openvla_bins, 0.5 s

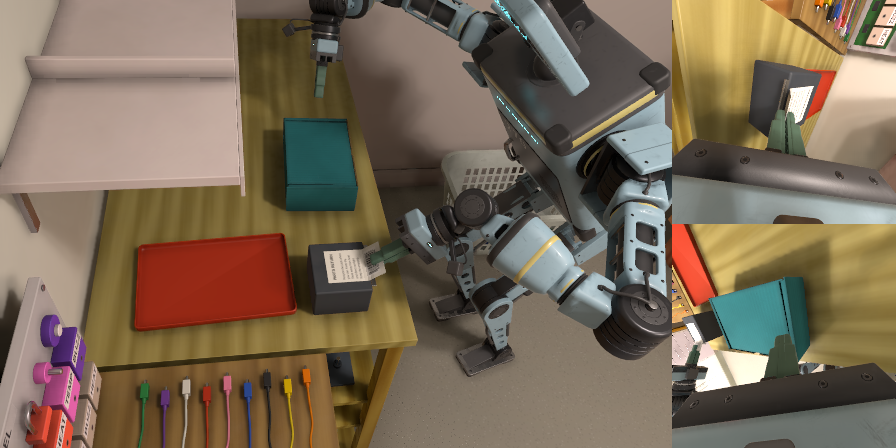R -41 -314 1345, -12 95 30, -17 -32 93, 0. L 81 68 1082, -82 45 35, -55 -49 -68, 1. Base. Camera 936, 9 -66 -74

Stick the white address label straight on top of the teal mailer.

128 128 128 128 128 128 0 124 117 114 128 128 128 0 128 128 128
